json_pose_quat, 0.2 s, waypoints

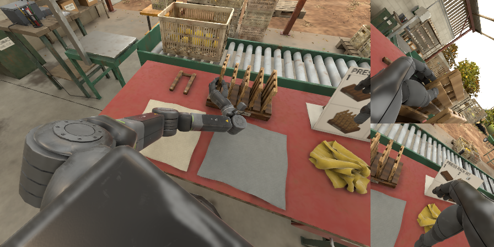R 473 -135 1183, 0 0 -100, 100 0 0, 96, tips 15 -12 123, 21 106 124, 4 106 125, -13 107 122, -28 104 102. L 602 241 975, 93 32 17, 34 -93 -12, 10, tips 15 -44 123, 22 -70 125, 3 -69 125, -12 -68 121, -28 -68 110. Base. Head 37 54. Camera 58 43 1418, 45 35 -82, 61 -80 -1
{"right": {"position": [0.473, -0.135, 1.183], "rotation": [0.000, 0.707, 0.707, 0.001], "gripper": 0.096, "thumb": [0.015, -0.012, 0.123], "index": [0.021, 0.106, 0.124], "middle": [0.004, 0.106, 0.125], "ring": [-0.013, 0.107, 0.122], "little": [-0.028, 0.104, 0.102]}, "left": {"position": [0.602, 0.241, 0.975], "rotation": [0.170, -0.642, -0.067, -0.745], "gripper": 0.010, "thumb": [0.015, -0.044, 0.123], "index": [0.022, -0.070, 0.125], "middle": [0.003, -0.069, 0.125], "ring": [-0.012, -0.068, 0.121], "little": [-0.028, -0.068, 0.110]}, "base": [0.000, 0.000, 0.000], "head": [0.650, 0.948]}

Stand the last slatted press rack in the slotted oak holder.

{"right": {"rotation": [0.001, 0.707, 0.707, 0.000]}, "left": {"position": [0.602, 0.241, 0.969], "rotation": [0.170, -0.641, -0.065, -0.745], "gripper": 0.000, "thumb": [0.017, -0.079, 0.102], "index": [0.020, -0.047, 0.118], "middle": [0.005, -0.056, 0.120], "ring": [-0.012, -0.064, 0.120]}}
